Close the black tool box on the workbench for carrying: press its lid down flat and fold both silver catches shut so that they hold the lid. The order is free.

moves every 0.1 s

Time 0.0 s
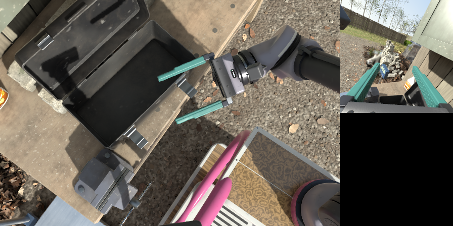C577 R499667296408507462462469587080e597601256

R499499499
R495502505502500499500
R488507514505501496500
R479513525508502493500
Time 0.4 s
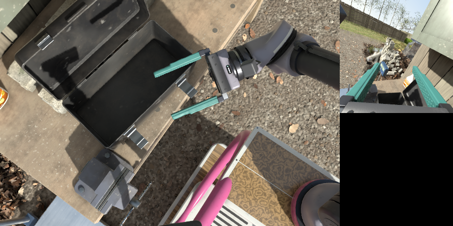C577 R497669299408510462461467586080e596602258

R472517534511502491500
R468521541513502489500
R466521543513503488500
R466521543513503488500
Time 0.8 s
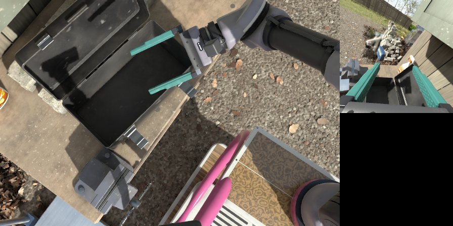C577 R483678317410532469457458580080e587605267

R466521543514503489500
R467521544514503489500e470515519
R467520543514503489500e468516517
R467521544514503488500e467518517
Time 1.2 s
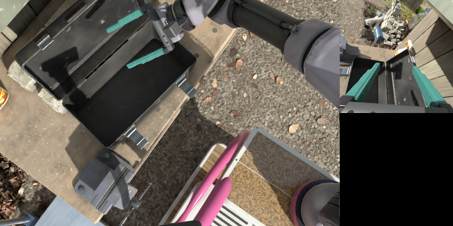C577 R469686335416550479452450573080e575611275

R468521544514503488500e466520517
R468520544514503489500
R468520544514503489500
R468520544514503489500
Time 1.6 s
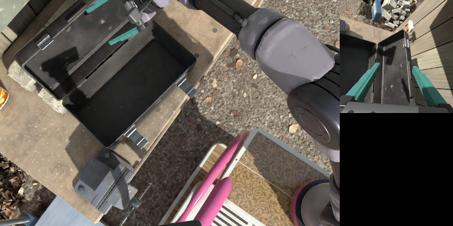C577 R456695353425566493446445564080e561621283

R469519542514503489500
R474515536512503491500
R480511527510502493500
R489506517506502496500
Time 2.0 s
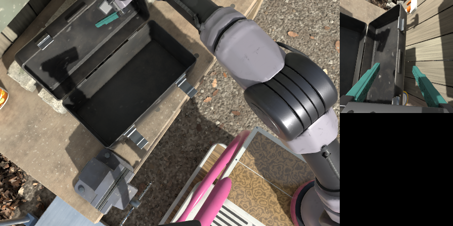C577 R446702367433574506441443557080e548633288

R495502506503501498500
hold
hold
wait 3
R502498498
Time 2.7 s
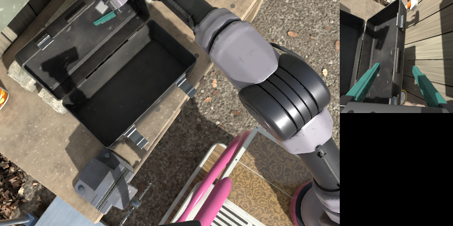C577 R445702368434575507441443557080e546634288

hold
hold
hold
R493507500
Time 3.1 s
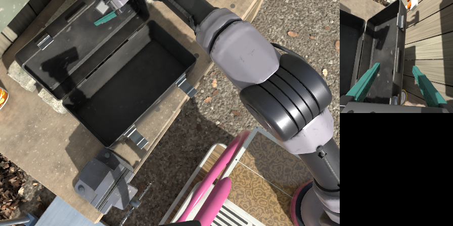C577 R445702368434575507441443557080e546634288

R485516500
R476527501
R472530502e477528508
R473531501
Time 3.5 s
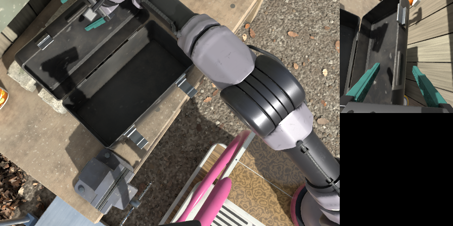C577 R436713369434575507441443557080e540642291

R478525499
R491516497
R503509493
R514498487502501499500
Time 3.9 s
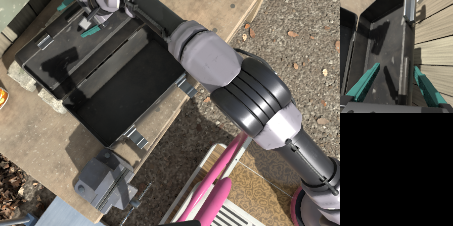C577 R433720367434575507441443557080e536647292

R519489481503503497500
R525485474504504496500
R529486470504504496500
R532489467505504495500
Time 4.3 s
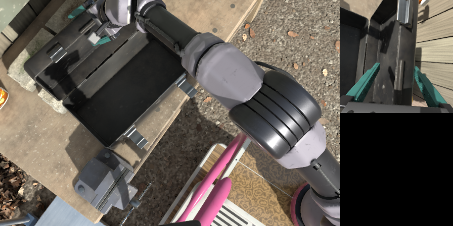C577 R443714358438577515441442557080e542634281

R533492465505505494500
R534497464507506494500
R535502465509507494500
R534509466510508495500e513478455
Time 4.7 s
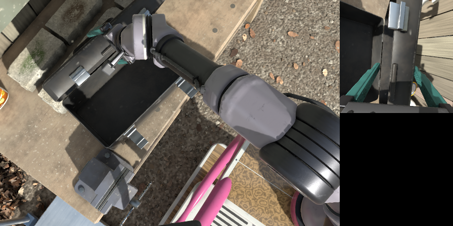C577 R457714344446579529442441556080e549621264

R532515467511508497500e512483460
R531520469511507499500e514486470
R530522472511506501500
R527526475511506501500
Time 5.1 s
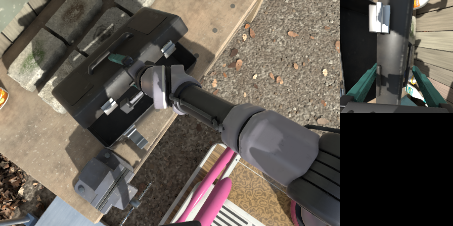C577 R469723332450574545447432551080e556614253

R524528477511506501500
R519528480510506501500
R516527485509506501500
R512525488508505501500
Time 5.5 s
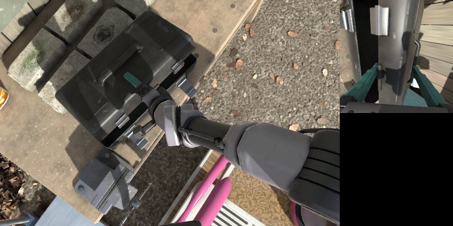C577 R477735325453566559452425546080e556614254

R509522490507504501500
R507520492505504501500
R506518493504503501500
R507514493503502501500
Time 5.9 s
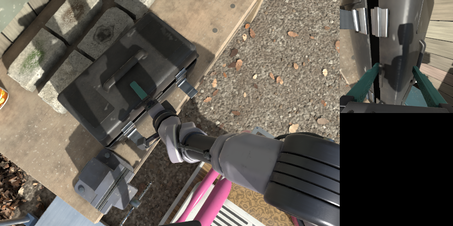C577 R480743322455560566456421542080e549619254

R509509491502502501500
R511505490501501500500e497501493
R510504489
R509505490
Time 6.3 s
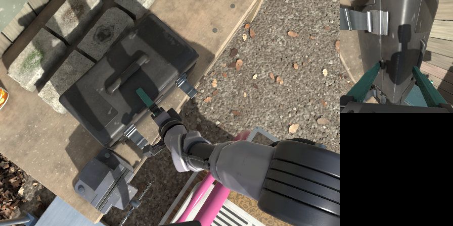C577 R484746318455559567456420541080e547620252

R507507493
R504511496
R502511498
R500508499
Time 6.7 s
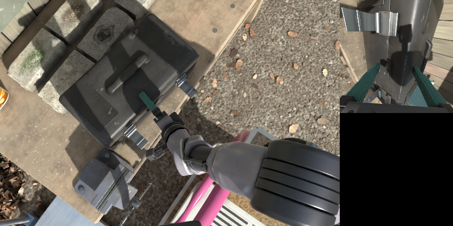C577 R485749317455559567457420541080e545622253

hold
hold
R506497493499500499460
R511491484498499499460
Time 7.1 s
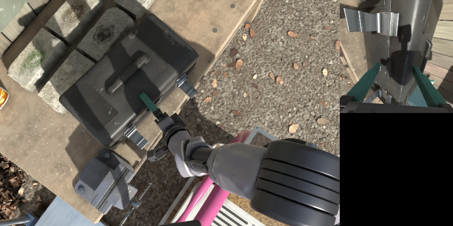C577 R486748315455558567457419541080e545622253

R516493469497497500460
R516503459496496500500
R511518456496495501500
R504529461496495501460
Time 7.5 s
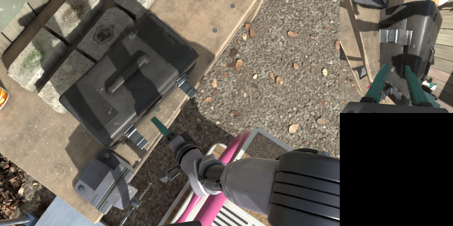C577 R492752300450561561455421543026e548619249

R499536466495495501460e471522499
R495538469495494501500e468526500
R488534475496495502500
R482527482497497501500
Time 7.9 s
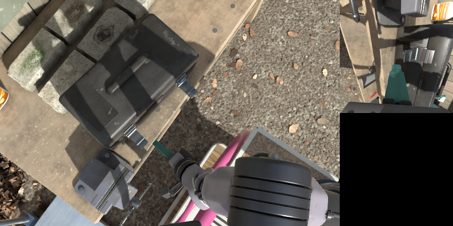C577 R489767288445564554454423544000e536628249

R478517490
R480509496499499500500
R487503499
hold
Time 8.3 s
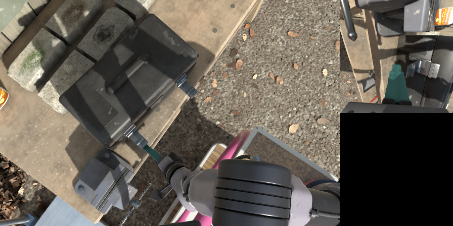C577 R482770287445565553453424545000e531633249

hold
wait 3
R500500500
R499500500
hold
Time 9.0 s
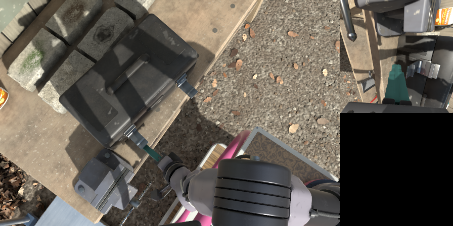C577 R482770287445565553453424545000e531633249

hold
hold
R500490499
R499480500
R498474501
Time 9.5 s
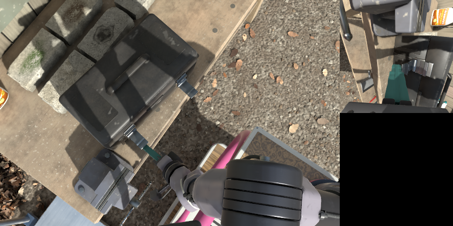C577 R481766287445565553453424545000e534630249

R497474502
R494474505
R492476507
R490481509
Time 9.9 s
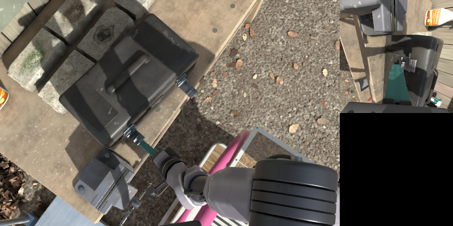C577 R479756289445565553453424545000e542623248

R490486509
R491490508e504497498
R492493507
R492495507
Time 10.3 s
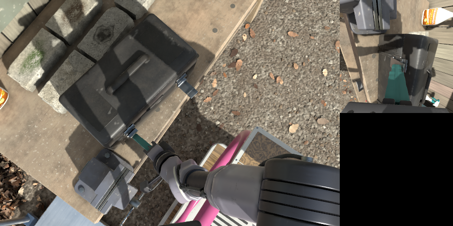C577 R475752292445565553453424545000e545621248

R493497507
R495498504
hold
hold
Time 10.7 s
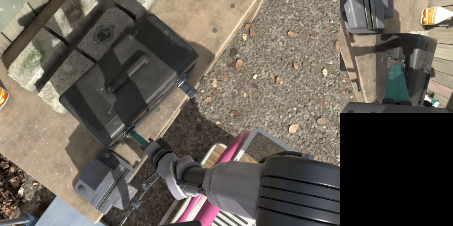C577 R474752294445565553453424545000e545621248

hold
R510500496501500500500
R521502494501501500500
R533508502503504498500
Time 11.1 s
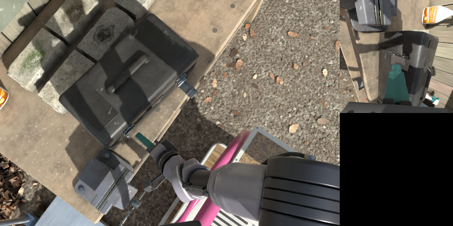C577 R479752293445564554454423544000e546620248

R540515515505508495500
R543521525507511493500
R543523530508513493500e476519496
R541523531508513493500e473523497
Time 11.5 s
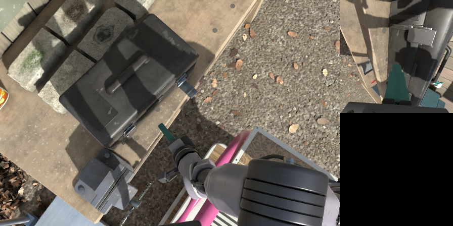C577 R496761303460563567454423544000e539625248

R541522531508513493500e473525499
R540520532507513493500e474525503
R538517532507512493500
R534511533506511494500
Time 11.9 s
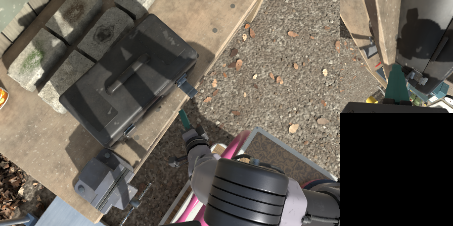C577 R510768315477559577454423545000e529635249

R530506533506509494500
R523501528505507496500
R516499520503505497500
R510499511
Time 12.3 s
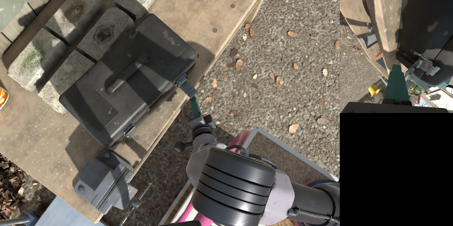C577 R521770327489555583454423545000e525640253

R504499504
hold
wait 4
R499500499
hold
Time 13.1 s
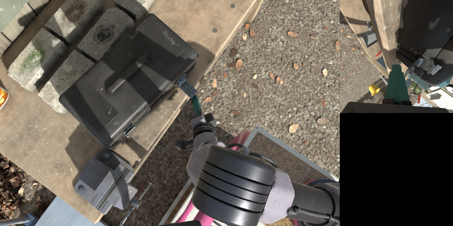C577 R521770328489555583454423545000e525640254

hold
hold
R499490502
R498480504
R498474504
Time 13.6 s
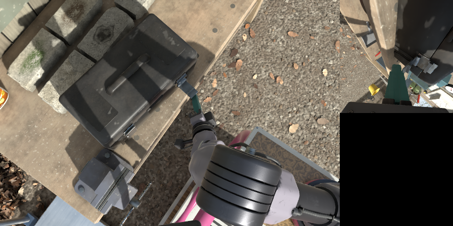C577 R521767329489555583454423545000e528637254

R497473503
R495474504
R494475506
R492479508
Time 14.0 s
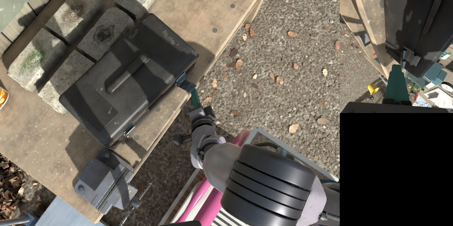C577 R519756330489555583454424545000e537628252

R490484509
R490490508
R491493507e500499497
R492495507
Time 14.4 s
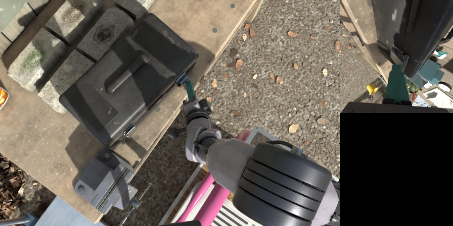C577 R515752334489555583454423545000e539626252

R493496506
R496498504
hold
hold
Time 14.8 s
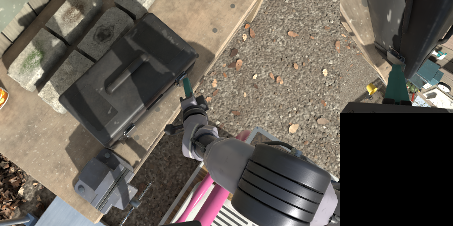C577 R513751336490555583454424545000e539626252

hold
R500491494
R501482486501500500540
R503471477501500500540
R504465473500500500540
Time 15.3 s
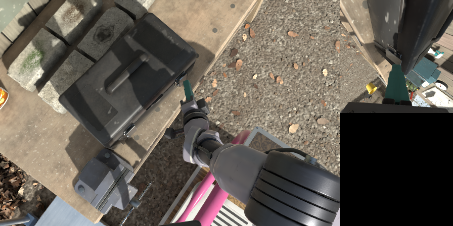C577 R513745331489554583453423544000e545621248

R504462471500500500540
R504464472500500500540
R503471477500500499540
R502480484500500500540
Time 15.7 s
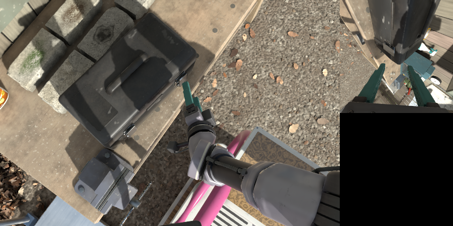C577 R515731320489555583453423544068e561611241

R500489492
R500496497
hold
hold
